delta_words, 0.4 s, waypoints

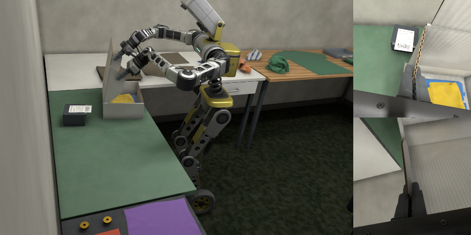R -305 640 1755, -70 68 -22, 32 2 -95, 2. L -235 641 1469, -73 68 -10, -13 2 99, 2. Base. Camera 895, 6 50 86, 99 -11 0

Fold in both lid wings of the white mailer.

R right 18 down 9 near 5 tipnear 3 cw 8 tipleft 6 open 1 L right 14 down 10 away 13 ccw 8 tipleft 6 open 1
